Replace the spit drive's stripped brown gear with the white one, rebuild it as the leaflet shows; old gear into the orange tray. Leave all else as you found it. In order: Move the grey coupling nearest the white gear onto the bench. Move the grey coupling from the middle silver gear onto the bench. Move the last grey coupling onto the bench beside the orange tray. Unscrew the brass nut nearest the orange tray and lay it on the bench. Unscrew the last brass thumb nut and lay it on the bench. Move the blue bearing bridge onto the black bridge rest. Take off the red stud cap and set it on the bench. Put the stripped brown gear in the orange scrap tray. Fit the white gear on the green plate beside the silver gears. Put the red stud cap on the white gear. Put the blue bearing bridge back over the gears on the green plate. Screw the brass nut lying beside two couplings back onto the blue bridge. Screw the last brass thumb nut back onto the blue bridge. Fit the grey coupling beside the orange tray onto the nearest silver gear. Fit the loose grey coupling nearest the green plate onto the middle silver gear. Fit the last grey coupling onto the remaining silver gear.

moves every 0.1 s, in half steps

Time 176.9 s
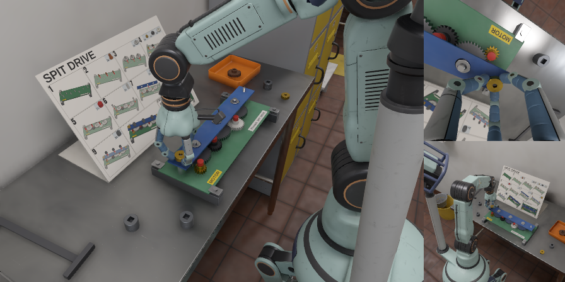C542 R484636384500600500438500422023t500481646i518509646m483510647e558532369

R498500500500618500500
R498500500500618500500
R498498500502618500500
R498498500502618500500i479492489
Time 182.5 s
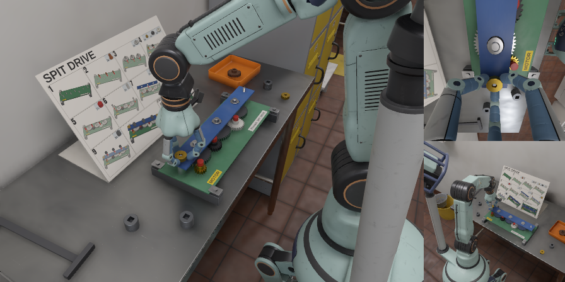C542 R484636384500600500543500410024t500481646i518510646m483511646e558532369

R500498500502618500500t500515493i482490490m518487489
R500498502500620500500i481490489
R500500502500616500500
R500498500502618500500
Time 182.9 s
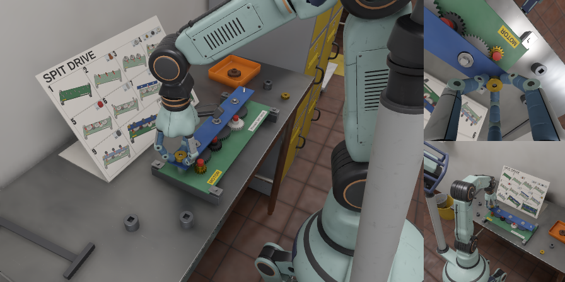C542 R484636384500600500457500410023t500481646i517510646m484511646e558532369

R500498500502618500500
R500500502500620500500
R500498502500618500500
R500498500502616500500
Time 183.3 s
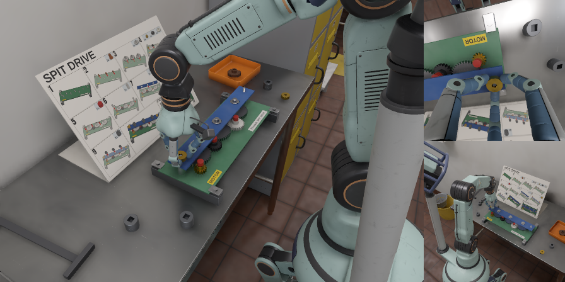C542 R484636384500600500403500478023t500481646i517510646m484511646e558532369

R500500500502616500500m517486489
R500498502500618500500
R500498502500618500500
R500500500502618500500
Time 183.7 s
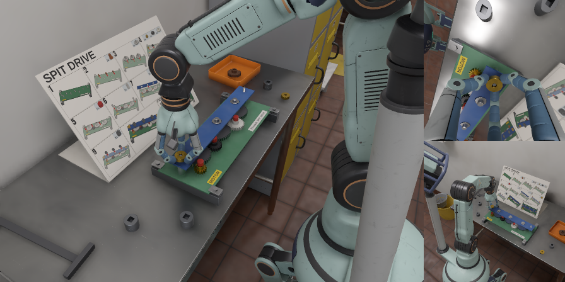C542 R484636384500600500420500561023t500481646i517510646m484510646e558532369

R500498500502620500500
R500498500502618501500
R500500500502618501500
R500498500500616500500
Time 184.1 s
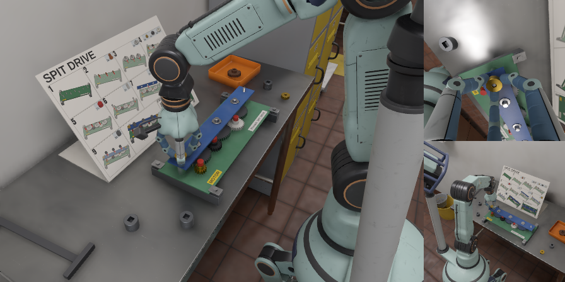C542 R484636384500600500498500600023t500481646i517510645m484510646e558532369

R500498502500618500500
R500500500502618500500
R500498500502618500500t500516492i483490490m517486489
R500498500502610500500t500512494i487492493m513489492
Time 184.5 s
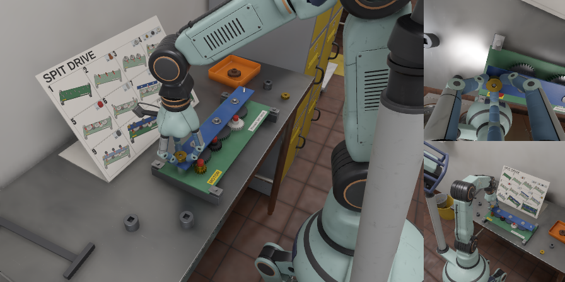C542 R484636384500600500577500564023t500481646i517510645m483510646e558532369

R500498500502566500500t500504498i495497498m505496498
R500498500500524500500t500499500i501500500m499501500
Rt500497500i502502500m498502500
Rt500495500i504503500m496502500
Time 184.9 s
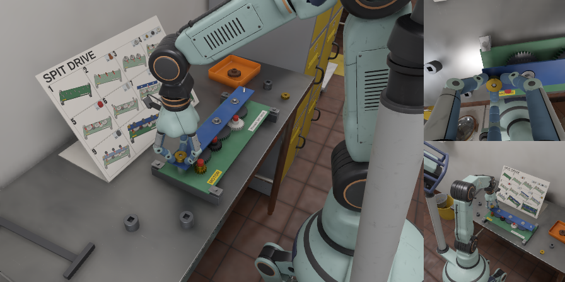C542 R484636384500600500592500538027t500478647i519511646m481511647e558532369

R500500500
Rt500497500i502501500
Rm498501500
R500500500500492500500t500499500i501500500
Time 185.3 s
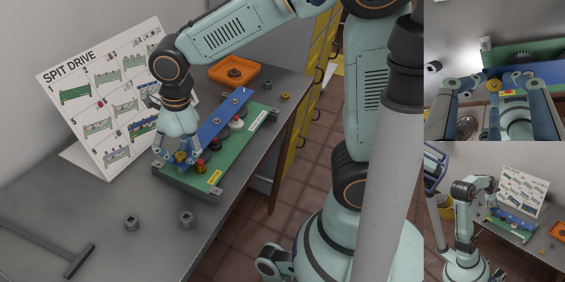C542 R484636384500600500592500538034t500474646i521513646m478512647e558532369

R500500500500450500500
R500500500500406500500i501501501
R500500500498386500500
R500500500498382500500
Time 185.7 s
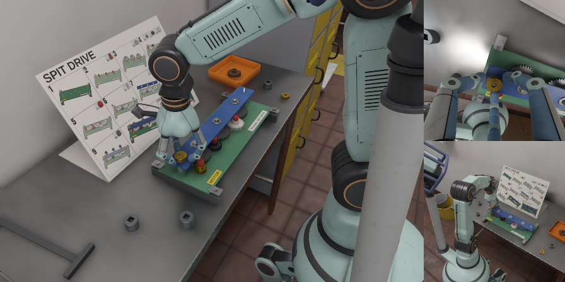C542 R484636384500600500556500583036t500474646i522513647m478513647e558532369

R500500500498380500500
R500500500500382500500
R500500500500384500500
R500500500498382500500
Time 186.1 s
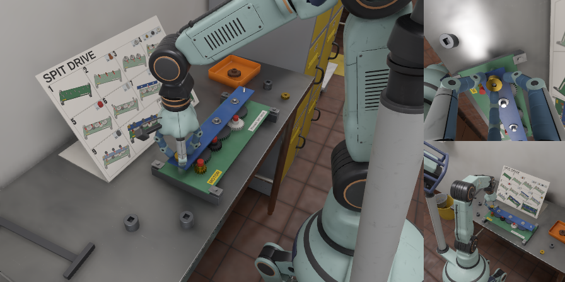C542 R484636384500600500470500595037t500474646i523514647m478513647e558532369

R500500500498382500500
R500500500500382500500
R500500500500382500500
R500500500500382498500
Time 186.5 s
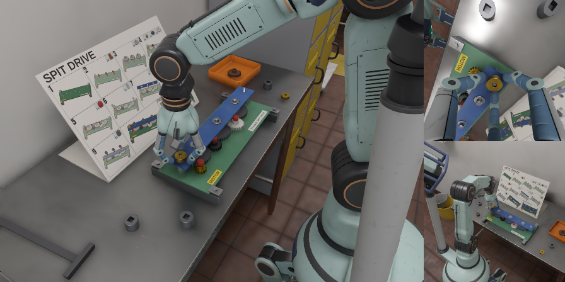C542 R484636384499600500407499537037t500474646i523514647m478513647e558532369

R500500500500384498500
R500502500498382500500
R500500500498382500500
R500500500500384500500
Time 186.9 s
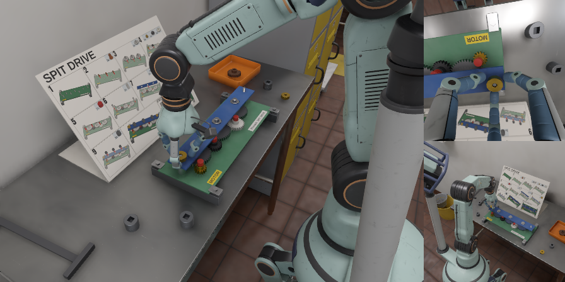C542 R484636384500600500413500452037t500474646i523514647m478513647e558532369

R500500500500382500500
R500500500500384500500
R500500500500384500500
R500500500500382498500
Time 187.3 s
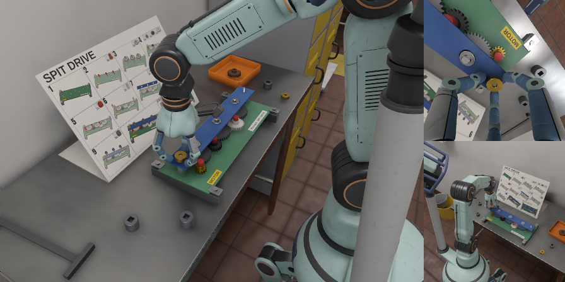C542 R484636384500600500483500401037t500474646i523514647m478513647e558532369

R500500500500382498500
R500500500498382500500t500505500i496497500m504497500
R500500500498382500500
R500500500500390500500t500505500i495497500m504498500
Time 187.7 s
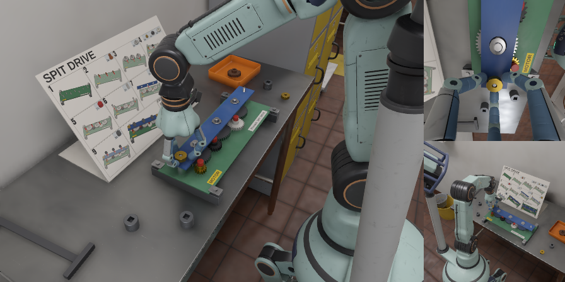C542 R484636384500600500566500425030t500477646i520512647m480511647e558532369

R500500500500432500500t500505500i495497500m505498500
R500500500500476500500t500505500i495497500m501500500
Rt500501500i498498499m503499499
Rt500506497i491494495m511495495
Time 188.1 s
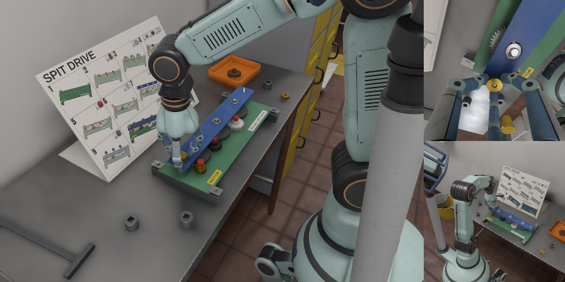C542 R484636384500600500585500448026t500480647i517511648m480510647e558532369

R500500500500508500500t500511494i485491491m517491491
R500500500500550500500
R500500500500594500500m515492492
R500498502500614500500t500511495i484491492m516492492
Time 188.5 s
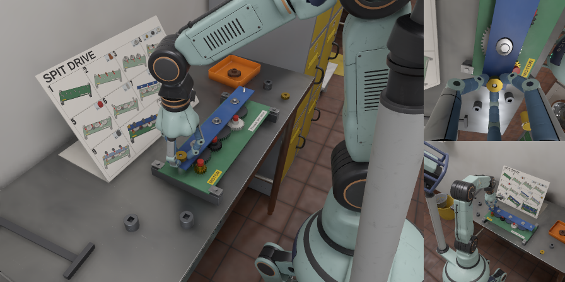C542 R484636384500600500561500421023t500481646i517510647m482510646e558532369

R500498502502618500500t500513494i482490490m517491491
R500498500502616500500t500514493i480489488m519489489
R500498500502618500500m520489489
R500498500500618502500t500515493i479489488
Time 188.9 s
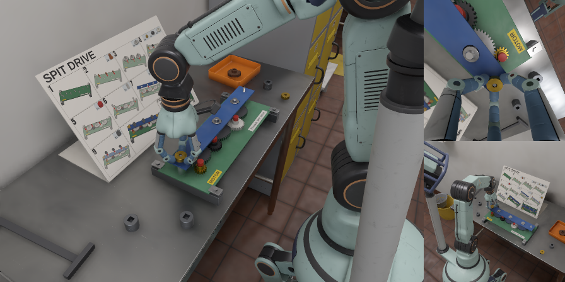C542 R484636384500600500477500403023t500481646i517510647m483509646e558532369

R500498500500616502500
R500498500500618500500
R500498500502618500500
R500498500502618500500
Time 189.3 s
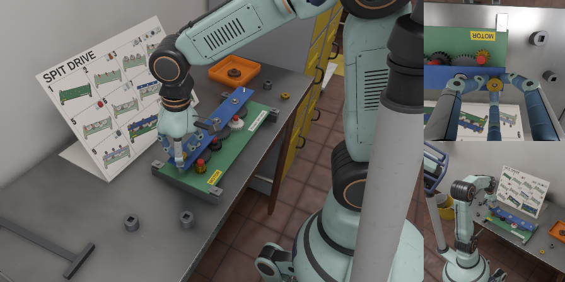C542 R484636384500600500410500456023t500481646i517509647m483509646e558532369

R500498500500618500500
R500500500500618500500
R500500500502618500500
R500498500502616500500
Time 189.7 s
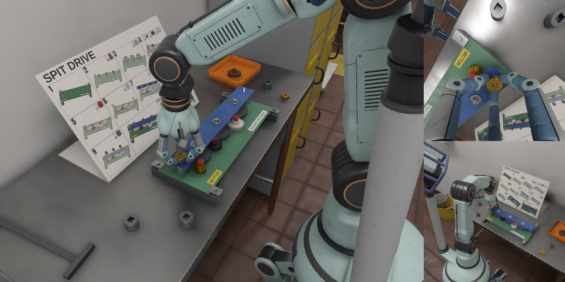C542 R484636384500600500410500543023t500481646i517509646m483509646e558532369

R500498500502616500500
R500500500502620500500
R498500500500618500500
R498498500500620502500
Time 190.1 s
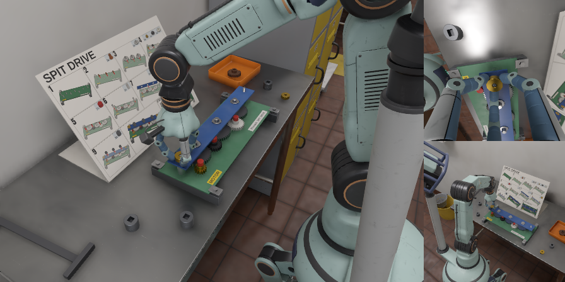C542 R484636384500600500475500597023t500481646i517509646m483509646e558532369

R500498502502620500500i478491488m519489489
R500500502502618500500
R498500500502618500500
R500498502502618500500
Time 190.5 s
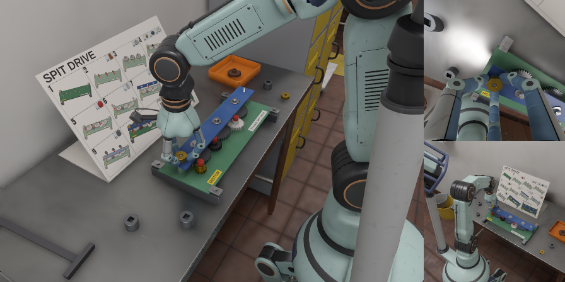C542 R484636384500600500559500580023t500481646i517508646m483510646e558532369

R499498502500612500500
R499500502500568500500i477494488m516487490
R500500502500526500500i476496488m515484489
Rt500513493i479500490m513483490
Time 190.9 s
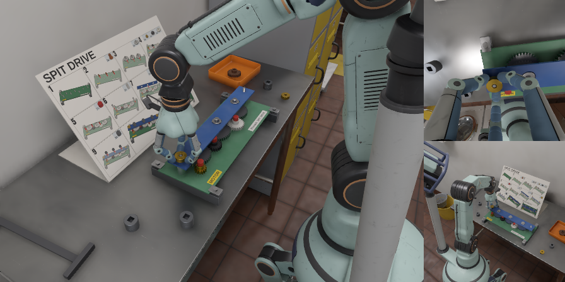C542 R483636384500600500592500539022t500481646i517505646m485513646e558532369

Rt500515493i477499489m515481489
Rt500511494i484496492m513489492
Rt500504499i494500498m504495498
Rt500499500i501501500m499500500
Rt500497500i502502500m497501500
Rt500495500i504503500m496502500
Rt500490500i508508500m491503500
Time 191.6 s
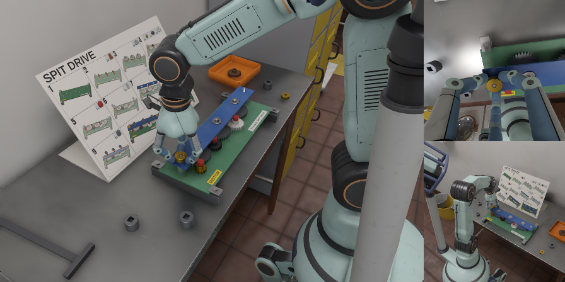C542 R484636384500600500592500539028t500478646i520506646m482515646e558532369

Rt500492500i506508500m492501500
hold
Rt500499500i501503500m498499500
hold
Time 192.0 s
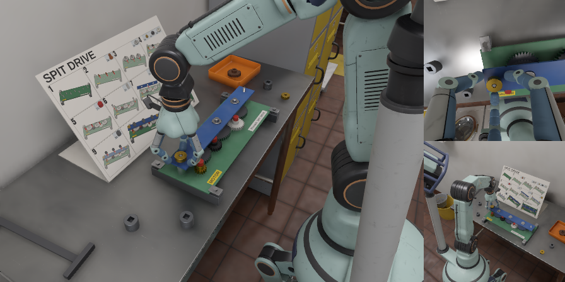C542 R484636384500600500592500539044t500470646i526514646m475515646e558532369

R500498500
R500488500500498500500
R503474503500492500500
R517462519500472500500
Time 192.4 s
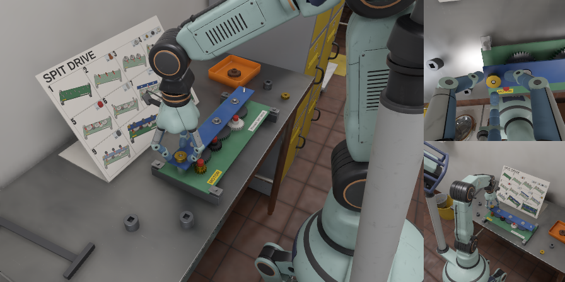C542 R484633385500600500590500543043t500470646i526514646m475515646e559532368

R531460536500448500500
R550476558500428500500
R565496575500416498500
R571508584500410498500
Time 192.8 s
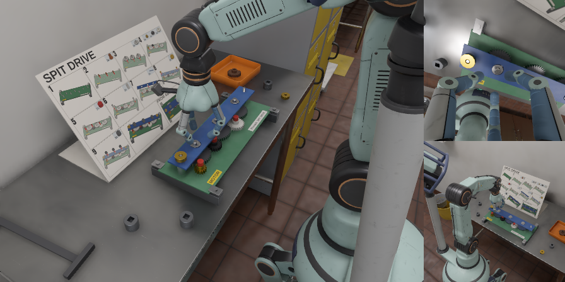C542 R496629399500600500553501585043t500470646i526514646m475515646e567530366

R573514586500408500500
R573514584500408500500
R573514584502408500500
R573516584502408500500
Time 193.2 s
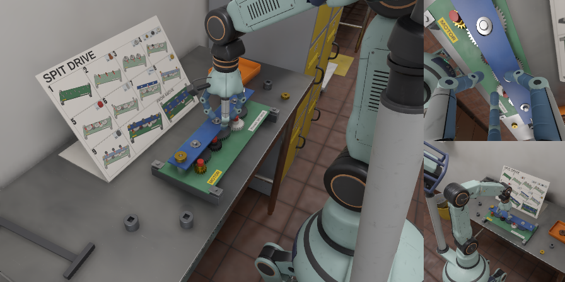C542 R512632417499600499487500599043t500470646i526514646m475515646e568530364

R573518586501408498500
R571516584501410498500
R573516586500410500500
R573516586500408500500
